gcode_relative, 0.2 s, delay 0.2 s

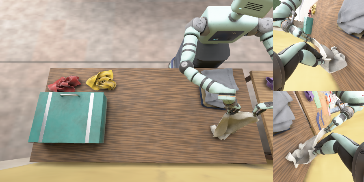R 670 -60 234, 41 0 -91, 3 100 1, 0, tips 12 33 106, 18 45 106, 5 46 107. L 679 98 234, 50 -4 -87, 8 100 0, 0, tips 13 -30 105, 18 -43 106, 4 -44 106. Base. Camera 848 -619 1135, -33 -1 -94, -1 100 -1

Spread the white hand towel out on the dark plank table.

T1 G91 G1 X-5.4 Y-4.3 Z33.2 A0.0 B-0.9 C0.1 S0.0
T2 G91 G1 X-7.6 Y-4.0 Z33.6 A-0.4 B-0.4 C1.5 S0.0
